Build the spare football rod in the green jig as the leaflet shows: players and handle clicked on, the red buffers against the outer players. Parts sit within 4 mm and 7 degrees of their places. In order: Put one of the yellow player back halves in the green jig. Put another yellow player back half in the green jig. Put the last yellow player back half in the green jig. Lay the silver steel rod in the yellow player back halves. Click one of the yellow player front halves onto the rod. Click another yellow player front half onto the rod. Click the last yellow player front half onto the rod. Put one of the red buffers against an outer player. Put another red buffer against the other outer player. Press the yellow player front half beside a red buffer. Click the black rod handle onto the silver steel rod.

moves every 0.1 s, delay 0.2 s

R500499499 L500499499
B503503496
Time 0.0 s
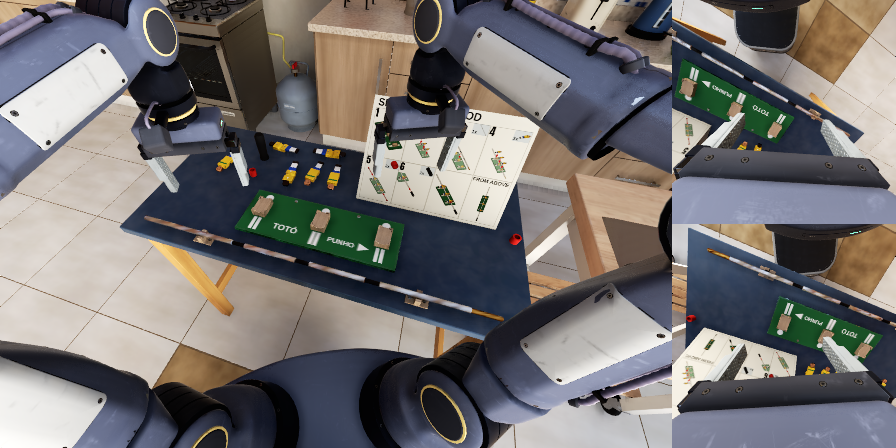C553 R531588343500600500401500486110e568536274 L442589334500600500401500486110e422536258

B509510485
B518521470
B528530456
B536538445
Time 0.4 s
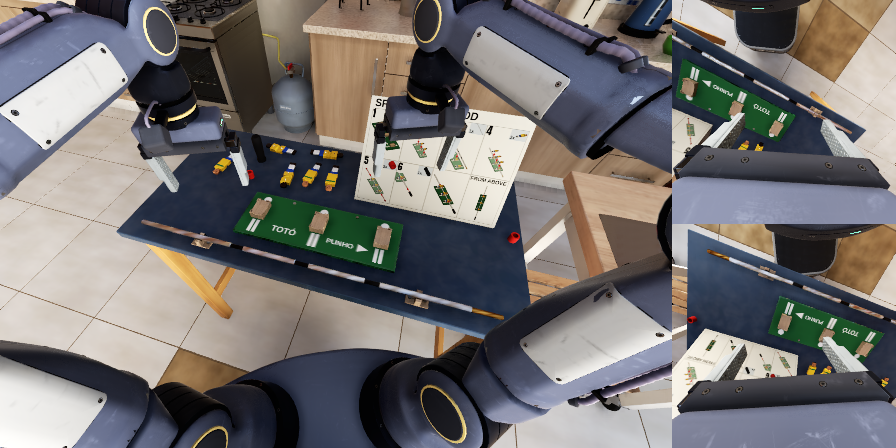C553 R531588343500600500401500486110e567537275 L442588334500600500401500486110e422536259

B541542437
B544546431
B545546430
R500500499 L500500499 B542544434
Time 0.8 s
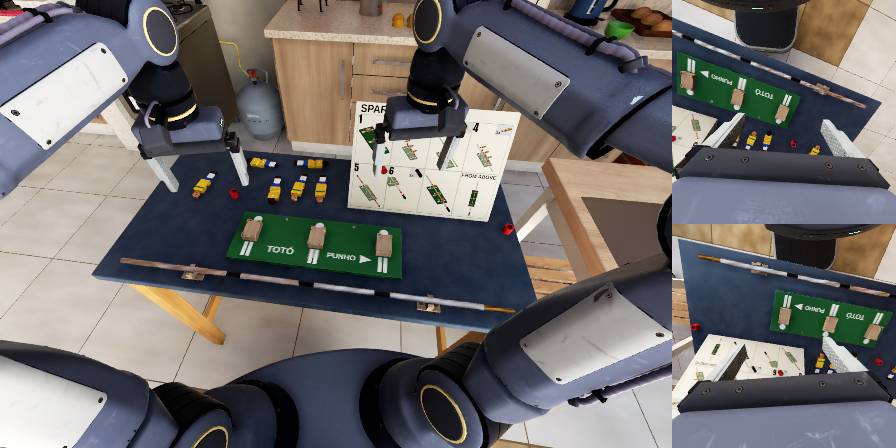C553 R531588343500600500401500486110e568537275 L442589334500600500401500486110e422536259

B538539441
B531533452
B523525464
B512514480
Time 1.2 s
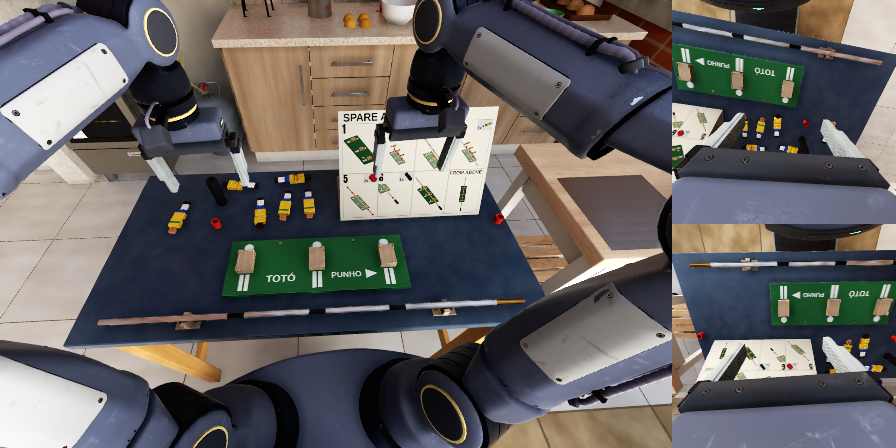C553 R531588343500600500401500486110e569536274 L442589333500600500401500486110e423536258

hold
hold
hold
hold
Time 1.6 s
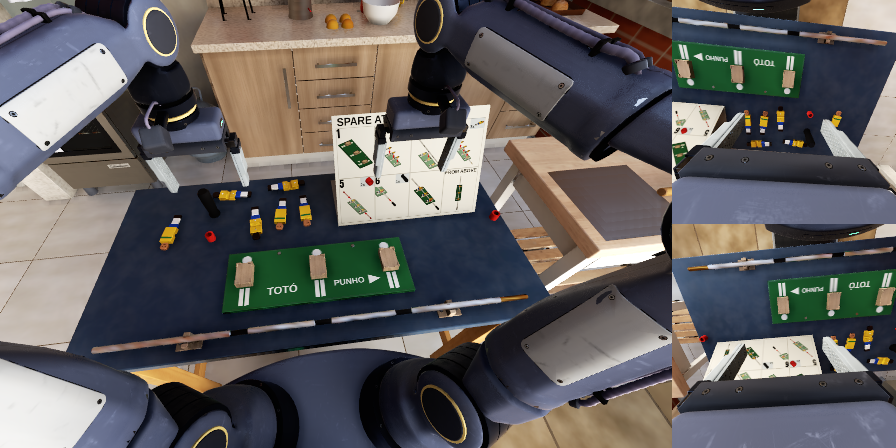C553 R531588343500600500401500486110e568536274 L442588333500600500401500486110e422536258

hold
hold
hold
R507506497501500500460 L498503506501497500460
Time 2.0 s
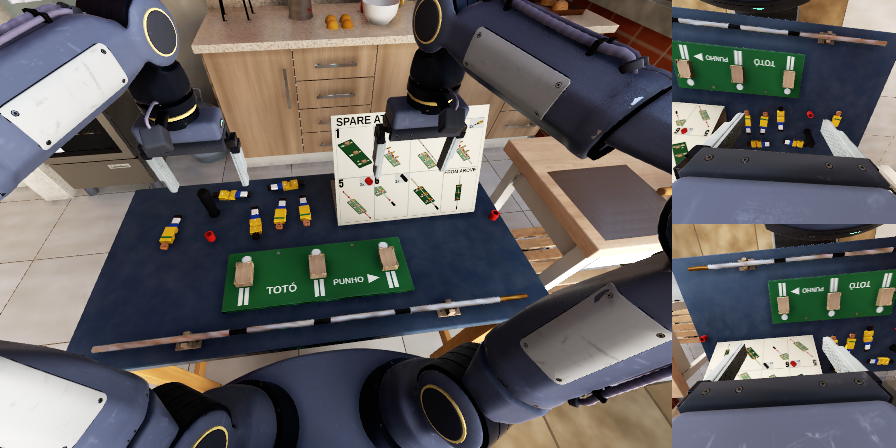C553 R531588343500600500401500486110e568536274 L442589334500600500401500486110e423536258

R514514496502500500460 L495508514503492500460
R525524494504500501460 L491516525504486501460
R534532492505500501500 L487522532506482502500
R541540490506500501460 L484530541507477503500
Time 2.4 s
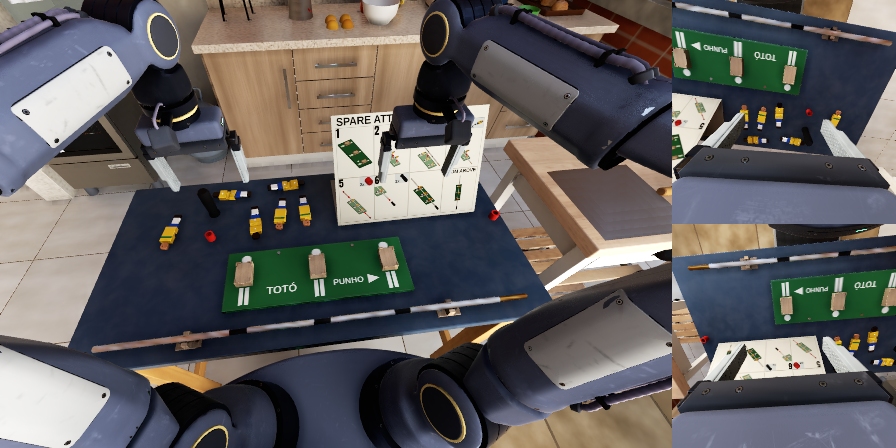C553 R537594342500600502401500486101e571537270 L440592340500600503403500475110e423536262

R546545489507500501460 L481537546508473504500
R548548489507500501500 L480543548509471505460
R547546489507500500500 L481543546509471506460
R543542489506500500500 L481544546508470507471
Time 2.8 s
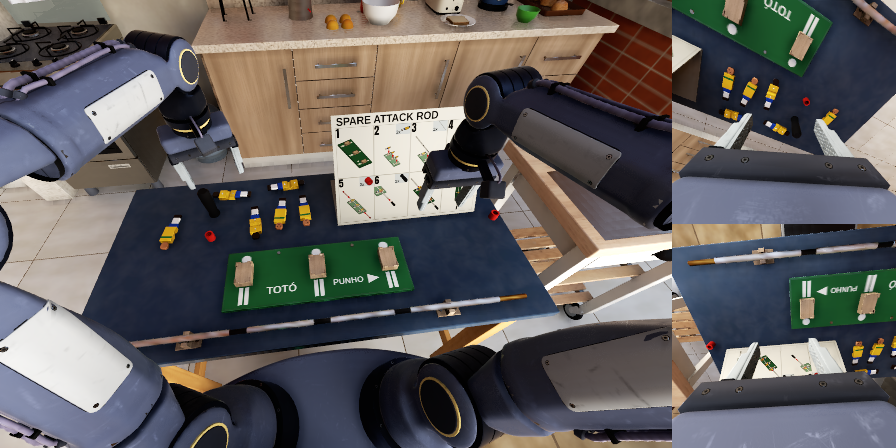C553 R555612338498599512401499486065e575537257 L433607358491599511419499442075e427539274

R537536490505500500500 L480545546507470507500
R527525493504500500500 L480545545506471508500
R518517495503500500500 L480547544506471509500
R508507498 L482548538505472509500
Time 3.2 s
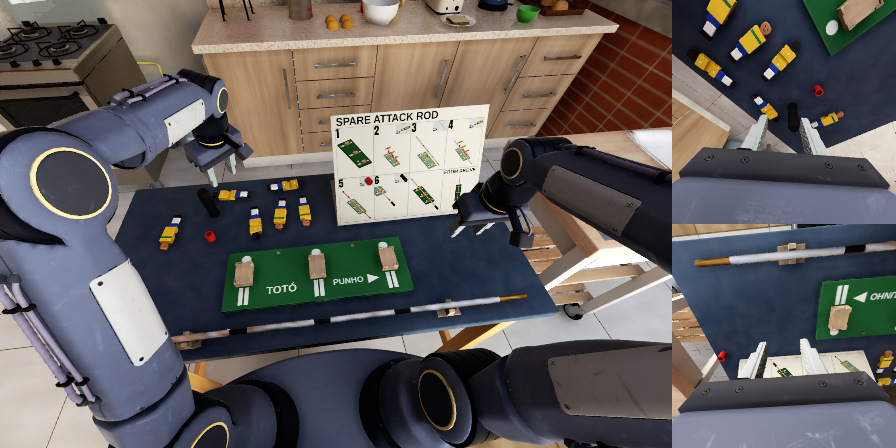C553 R570628335497598519401500486047e575537252 L424626377476596513451499413046e435549294

R503502498 L481550533504471510500
L484546525503475509500
L487539518502480507500
L491530511501485505500
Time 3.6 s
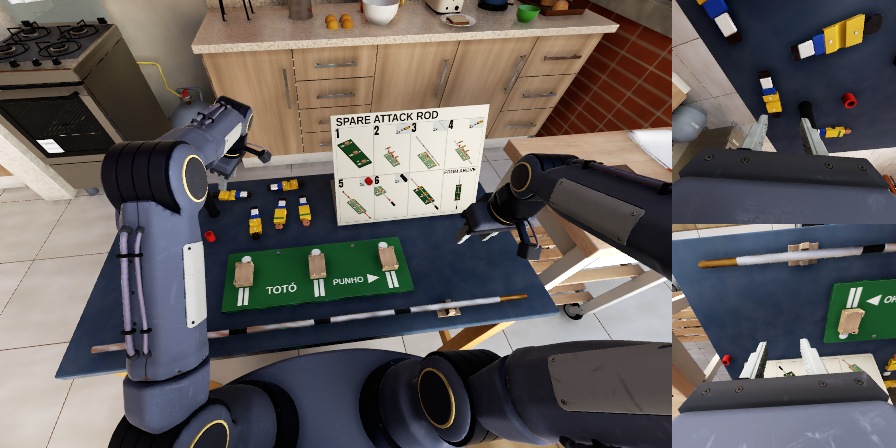C553 R573630334497598520401500486047e575537252 L417646391460592504488499401046e444568314

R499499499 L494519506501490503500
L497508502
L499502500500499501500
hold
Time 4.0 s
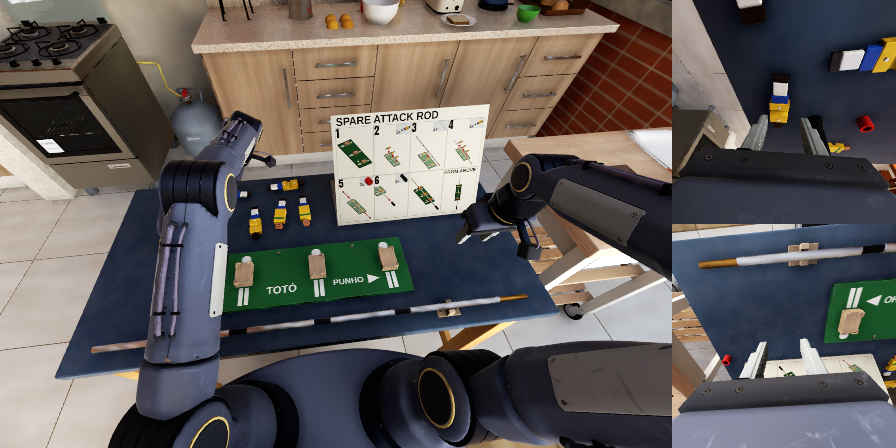C553 R573630334497598520401500486047e575537252 L414655395455589498504500400046e445580321

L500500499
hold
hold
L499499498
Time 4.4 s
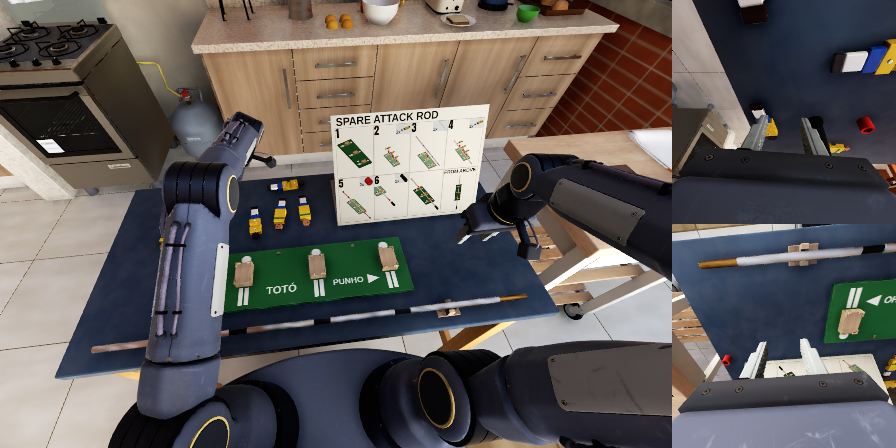C553 R573630334497598520401500486047e575537252 L414655395454589498504499400046e446580321

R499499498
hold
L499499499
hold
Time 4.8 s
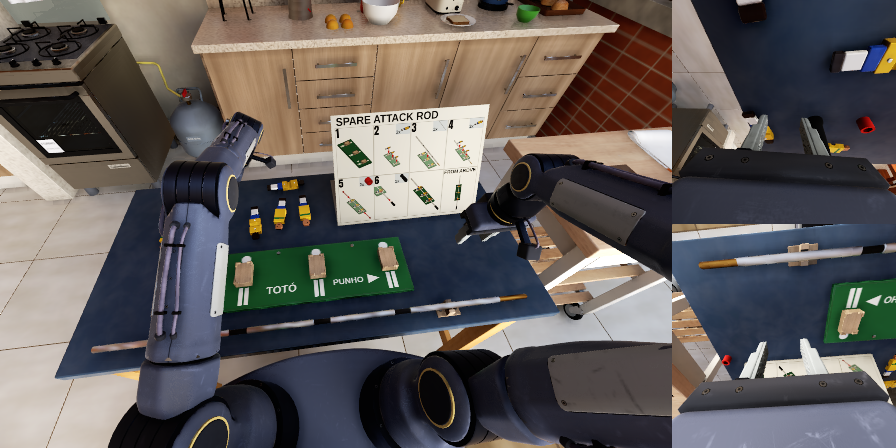C553 R572630334497598520401500486047e575537252 L414655395454589498504499400046e446580321

hold
L504499501500508499500
L509499503500517498500
L515499506500528497500
L520499509500538496500
L524499510499544495500
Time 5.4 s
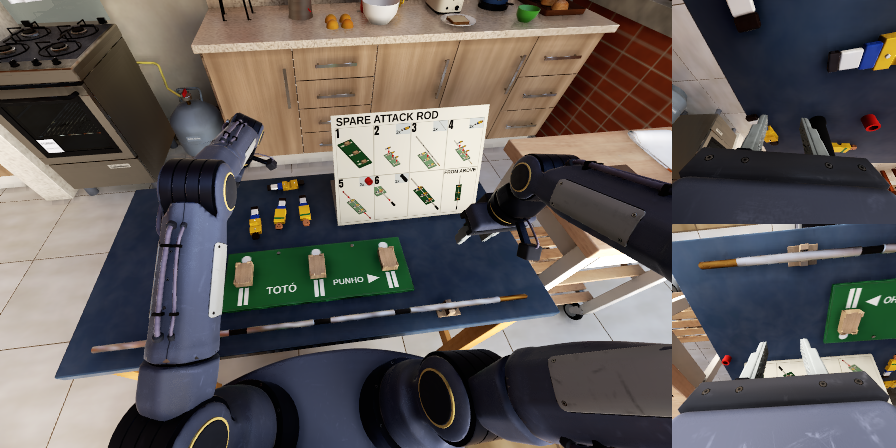C553 R572630334497598520401500486047e575537252 L416655396456590505488499401046e445575318

L525499509498546496500
L525500508497547496500
L526500507496547497500
L526500507496547497500
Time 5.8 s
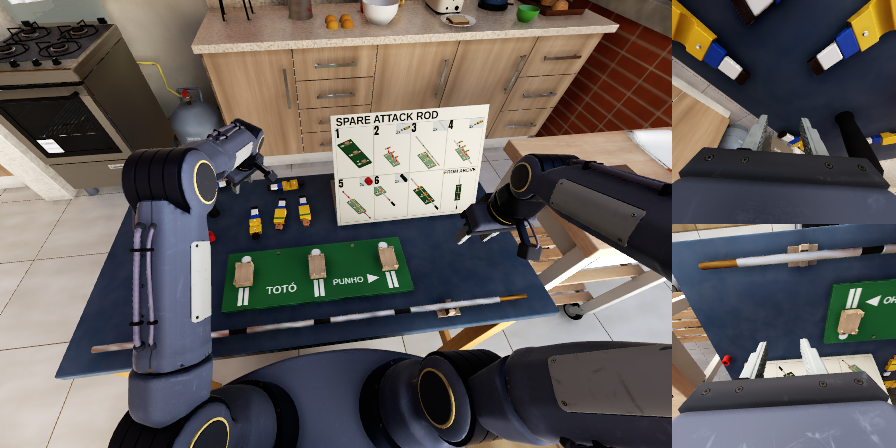C553 R572630334497598520401500486047e575537252 L426655400472592526431500427046e438568313

L525499506496547498500
L524499505495547499500
L525500504495547500500
L525500503495546500500
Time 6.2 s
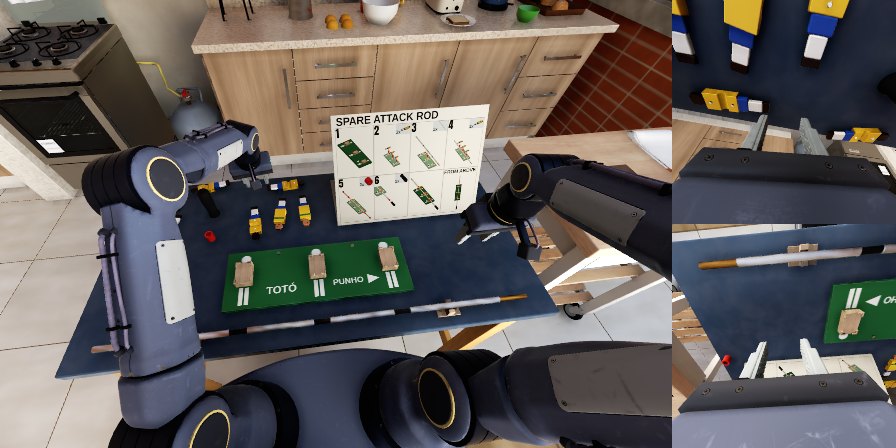C553 R572630334497598520401500486047e575537252 L437655403496595531401500488046e428571314

L525499503496547501500
L523499503496547502500
L523500503497547503500
L521501502497544503500
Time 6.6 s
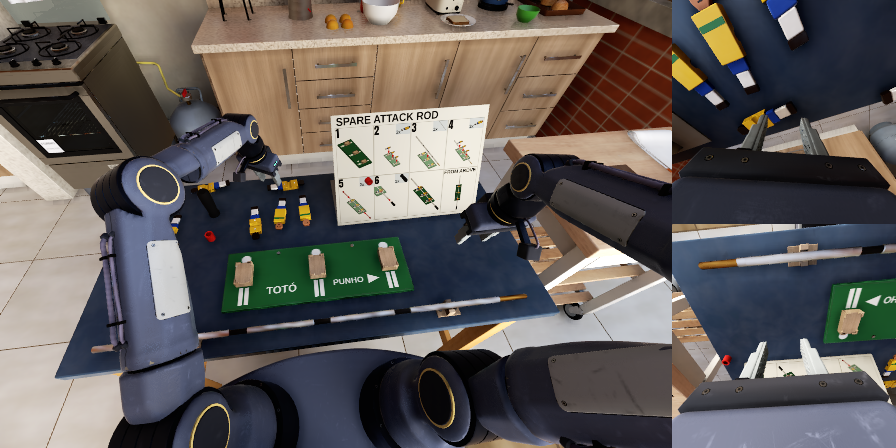C553 R572630334497598520401500486047e575537252 L448655405513597521415500553046e426582319

L519500502498541503500
L515500501499532503500
L510499500500522502500
L504499499500511501500
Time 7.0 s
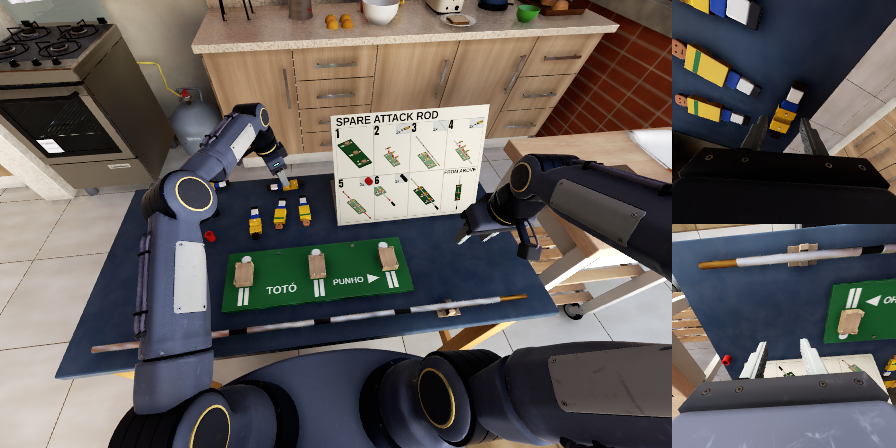C553 R572630334497598520401500486047e575537251 L456655407518598507461501592046e436594326

L501499499500504501500
hold
hold
L501508501
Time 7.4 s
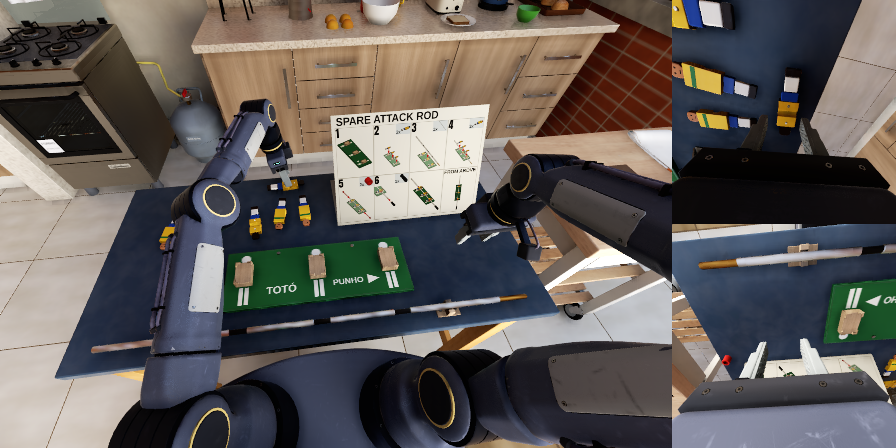C553 R572630334497598520401500486047e575537251 L458656407517599504476500597046e440598327

L503517503501501500500
L503522503
L501519501
L500512500
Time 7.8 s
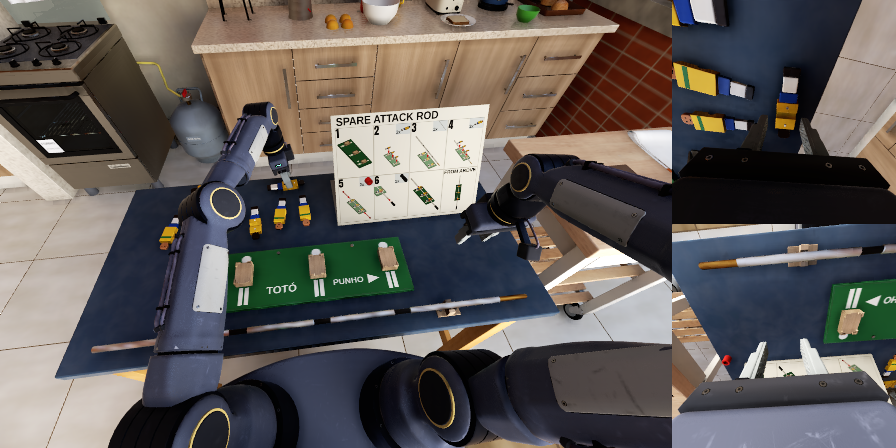C553 R572630334497598520401500486047e575537252 L459660408517599504476500597046e441602328

L499504499
hold
hold
L499500498500500500460
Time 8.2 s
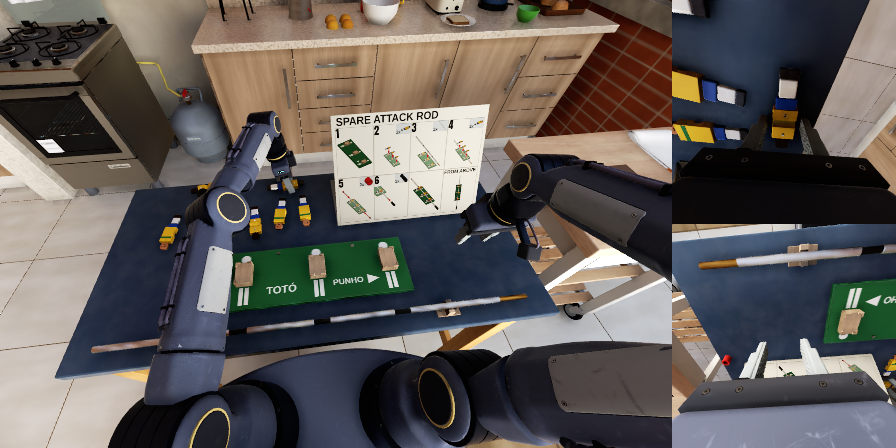C553 R572630334497598520401500486047e575537252 L459664409517598505476499597046e441604328

L499500498500500500460
L499500498500500500460
hold
L499500499500500500460
L499500500500500500468
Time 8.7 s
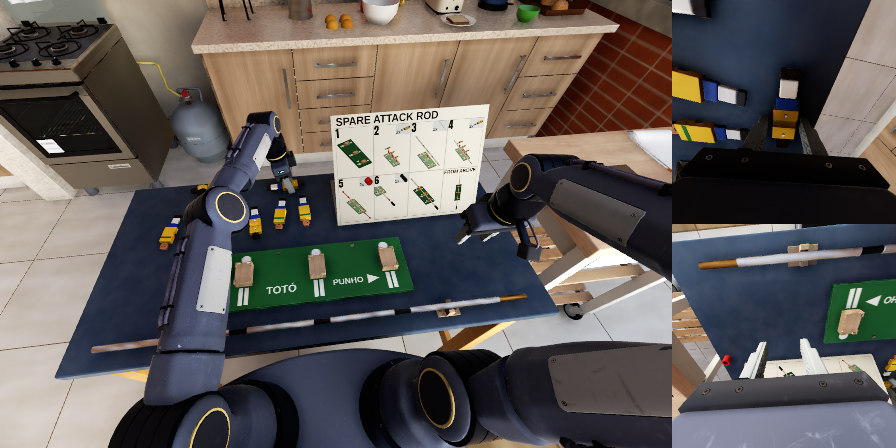C553 R572630334497598520401500486047e575537252 L459664408517599504476500597032e441603328

L500498499
L501490498
L501481496501498500500
L503479489500494500500
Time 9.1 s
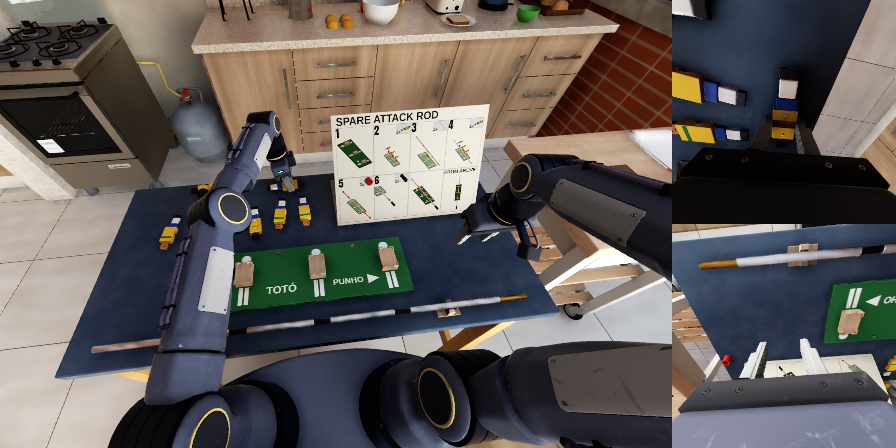C553 R572630334497598520401500486047e575537252 L459663408517599504476500597031e442604328

L505484481499491500500
L506487477499489500500e477464487
L507487475499487500500
L511488466499482499500
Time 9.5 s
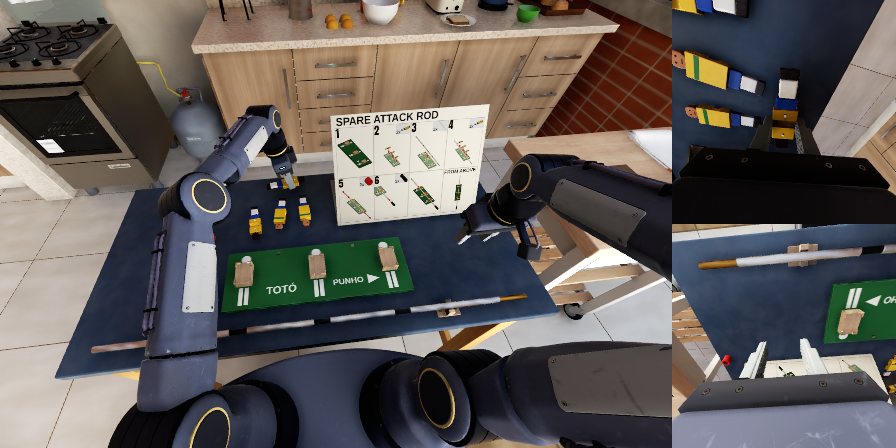C553 R572630334497598520401500486047e575537252 L461657402515599505465500594031e434589324

L513491456498477500500
L515491447497473500500
L519491438497468500500
L521490431497464499500
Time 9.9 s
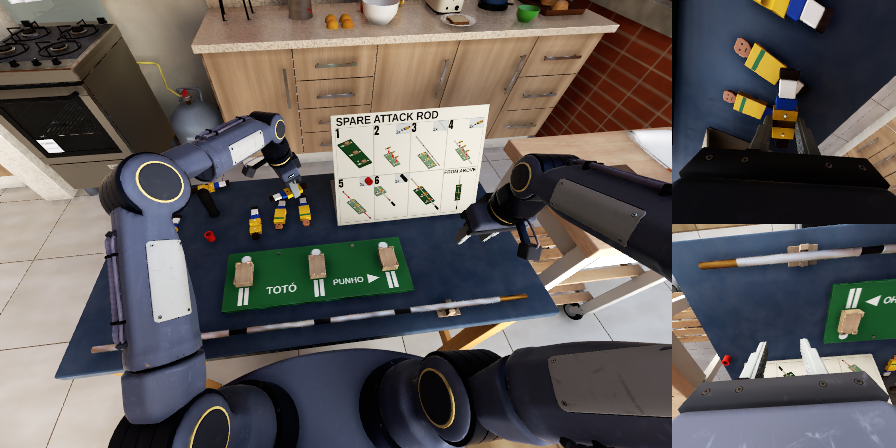C553 R572630334497598520401500486047e575537252 L467652386514599508437502578031e428570313

L521490429496463499500
L522490429496462498500
L523491430496463498500
L523492433497464498500
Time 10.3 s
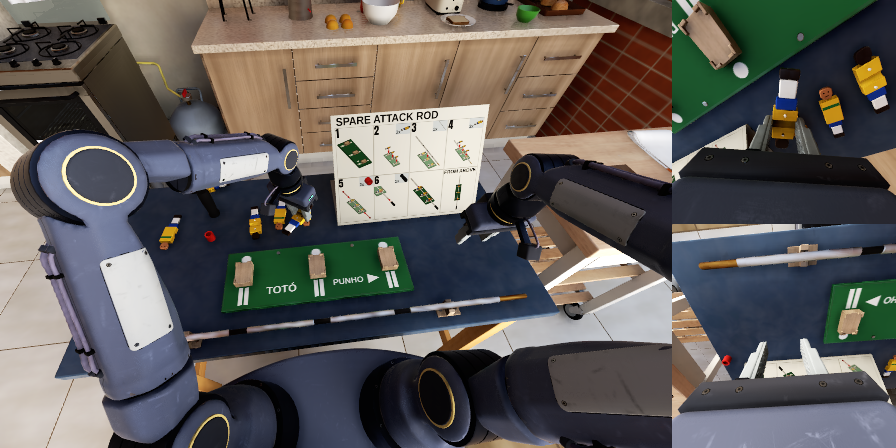C553 R572630334497598520401500486047e575537252 L476648358510599511407506536031e432550296

L519496442498469498500
L515501453498475498500
L509510472498485499500
L503515489499494500500
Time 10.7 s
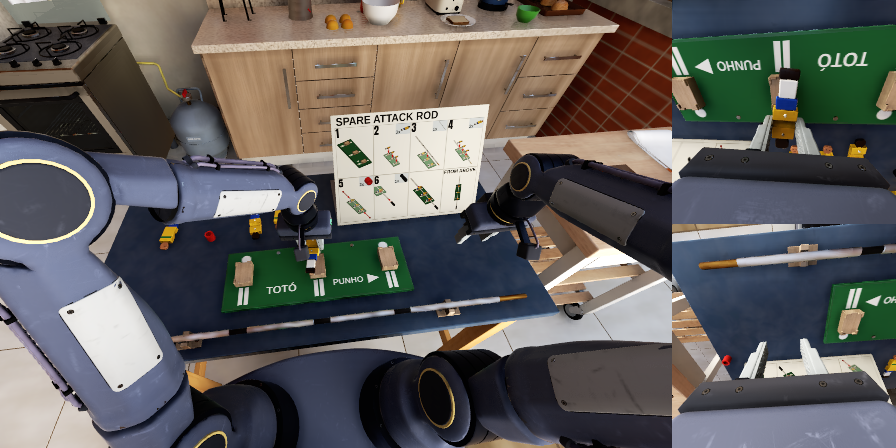C553 R572630334497598520401500486047e575537252 L484647334508599513401509491031e438540281

R499499500 L501511496
L500503498
hold
hold
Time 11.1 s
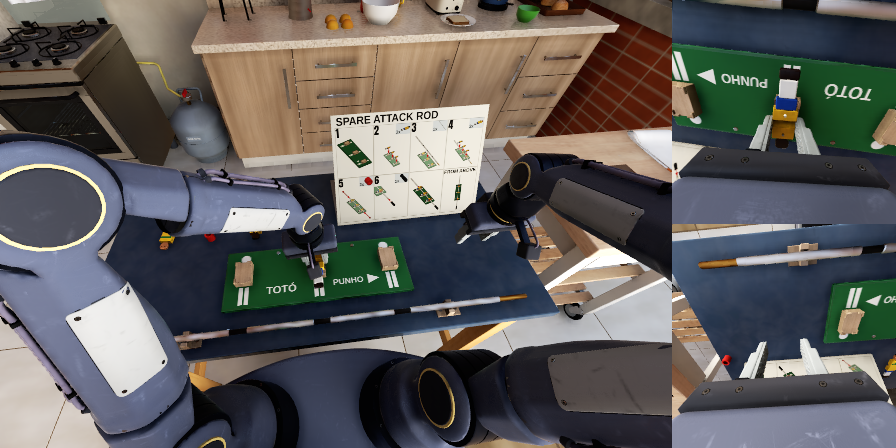C553 R572630334497598520401500486047e575537252 L485651331507599512401509485031e441541282

L499504502499500499500
L498509503
L498510502
L499506500
L499503499
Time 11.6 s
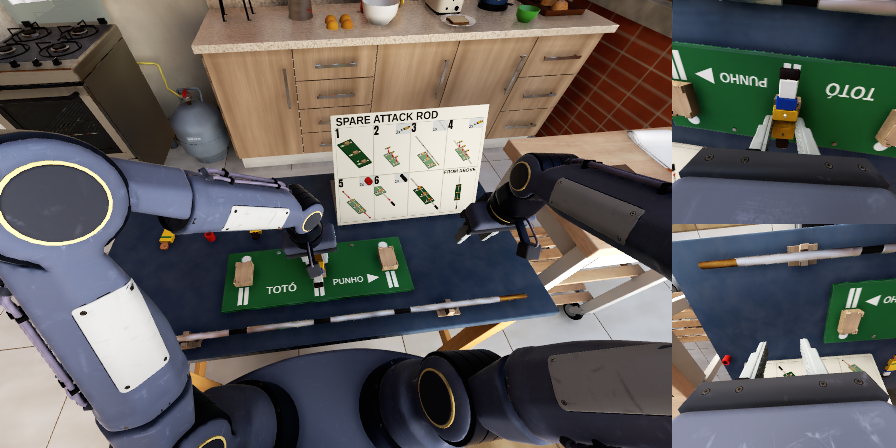C553 R572630334497598520401500486047e575537252 L485654332508599511402510485031e441542285

L499502500
L498501500
L497500501
L498501500501500503500
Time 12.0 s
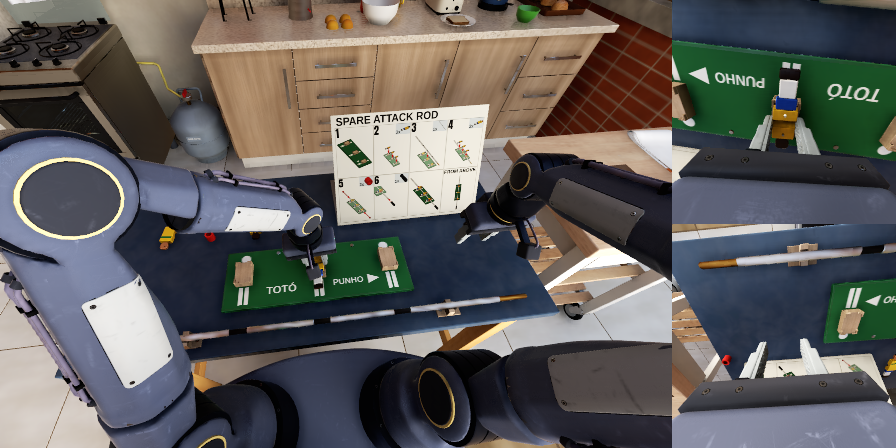C553 R572630334497598520401500486047e575537252 L485655332508599511402510485031e441542286

L498502500502500506500
L499503499503500507500
L499502499504499506500
L500502499503499504500
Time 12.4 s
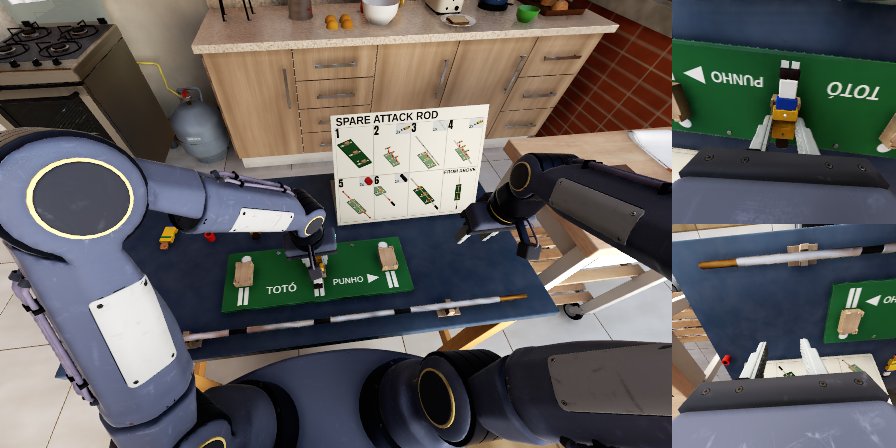C553 R572630334497598520401500486047e575537252 L485656333503599513401505486031e445542286

L500501498501500502500
hold
hold
L499500499500500500515
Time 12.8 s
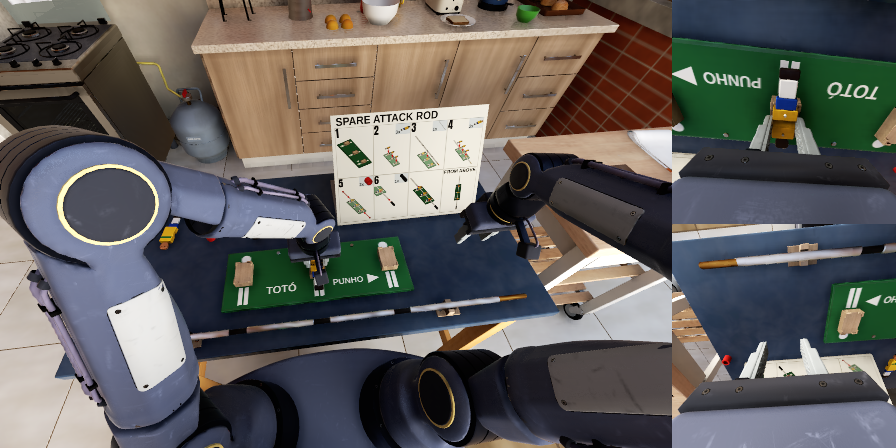C553 R572630334497598520401500486047e575537252 L485657333498599516401500485031e449542285

hold
hold
L500499499
hold
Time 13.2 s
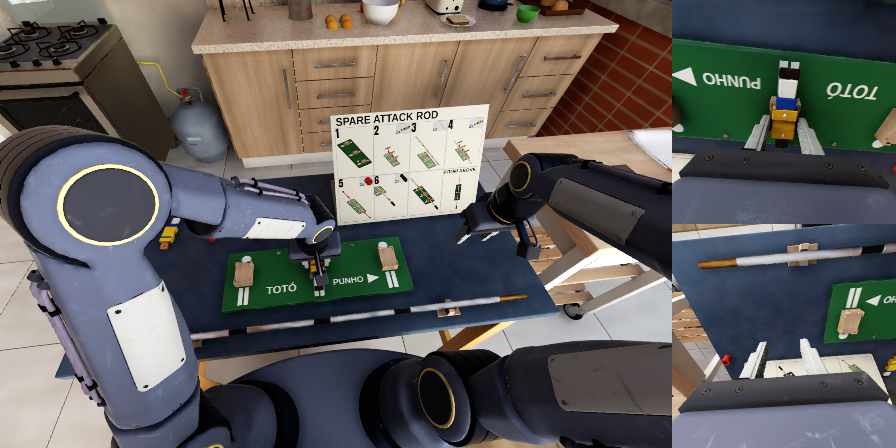C553 R572630334497598520401500486047e575537252 L485657332498599516401500485046e449542285

hold
L499496499
L499489499
L500481499
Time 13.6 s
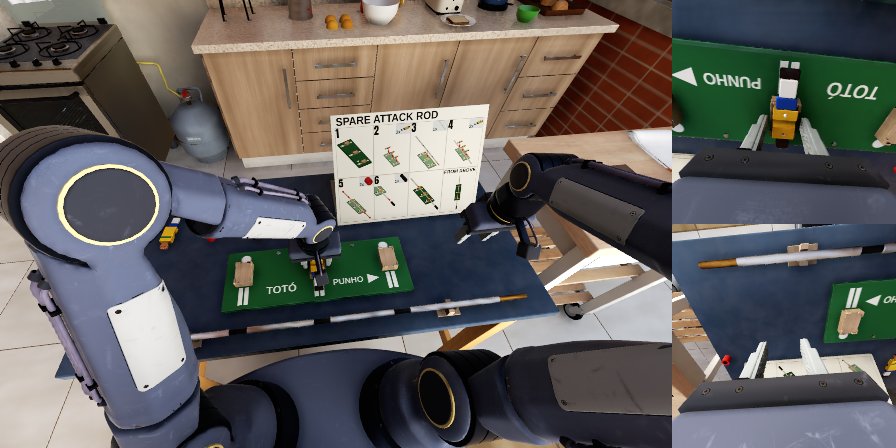C553 R572630334497598520401500486047e575537252 L485657332498599516401500485046e448542285

L500474499
L499473499
L499478499
L500487498
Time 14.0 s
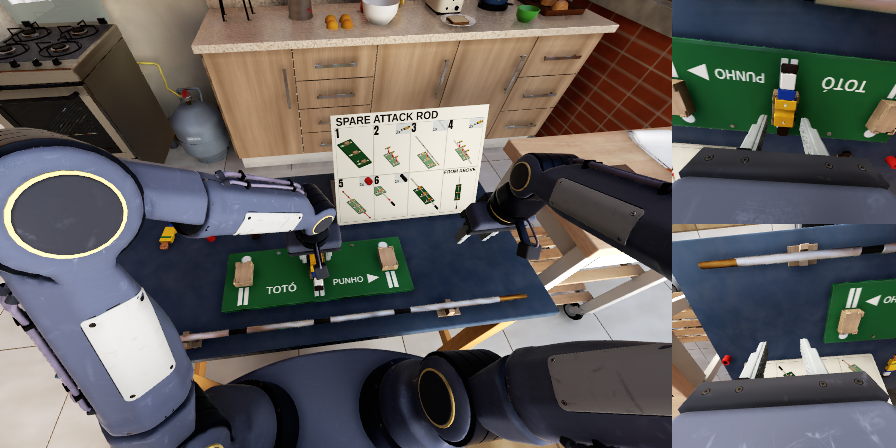C553 R572630334497598520401500486047e575537252 L485647333498599516401500485046e444539280

hold
L499499499
hold
hold
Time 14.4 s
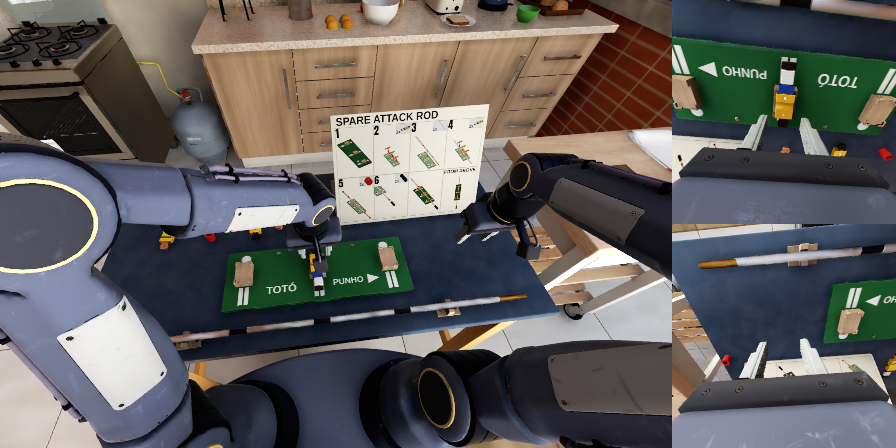C553 R572630334497598520401500486047e575537252 L485644332498599516401500485046e443539278

hold
B500501500
B500510500
B500525500
B499539501
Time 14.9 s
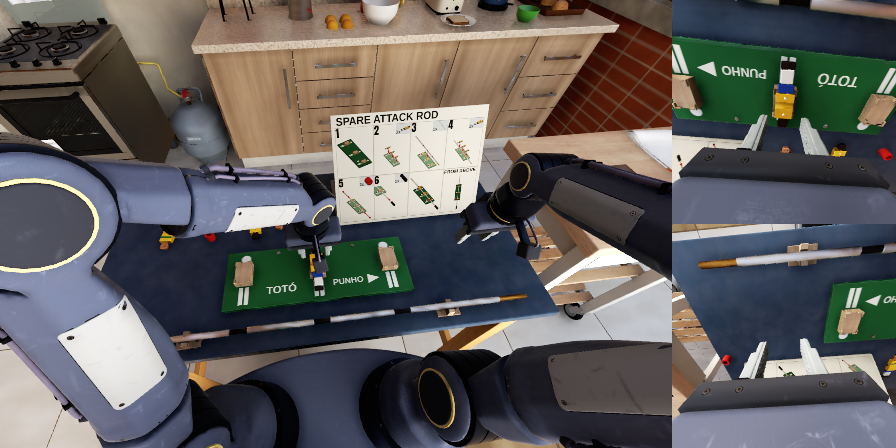C553 R572630334497598520401500486047e573537252 L484644332497599516401500485046e442539278

B499547501
B499546501
B499538501
B499521501
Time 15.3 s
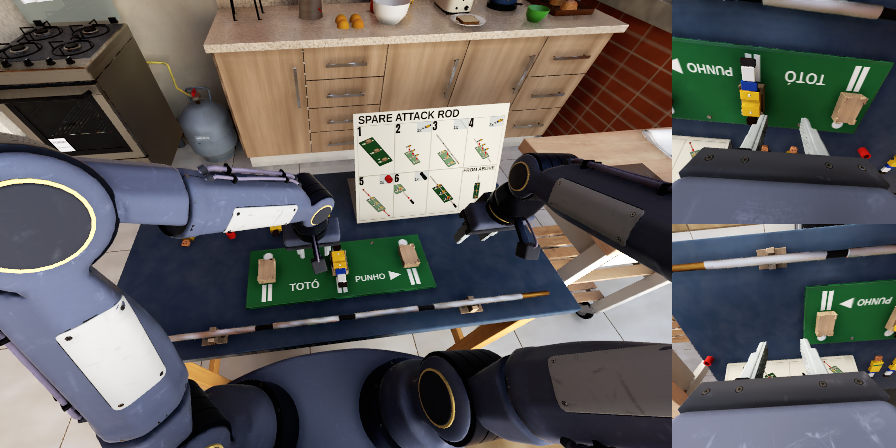C553 R572630334497598520401500486047e575537252 L485644332498599516401500485046e444539278

hold
hold
hold
hold
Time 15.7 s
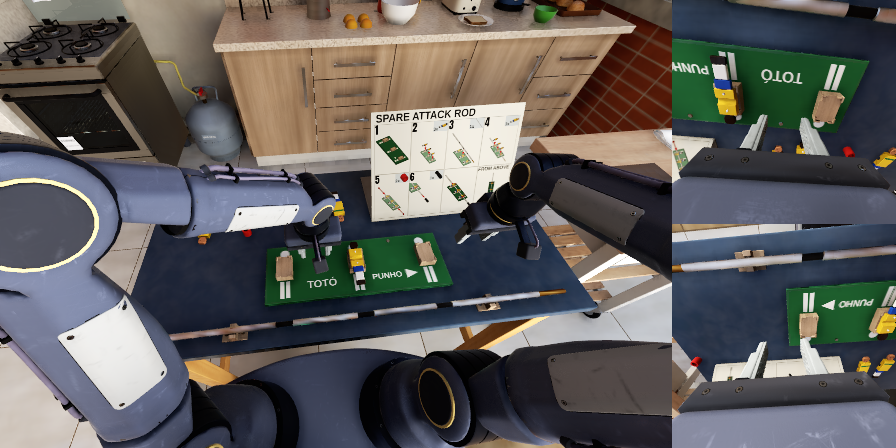C553 R572630334497598520401500486047e574537252 L485644332498599516401500485046e443539278

L497499500
L494495505500497500500
L488491511499492499500
L479485521498486498500
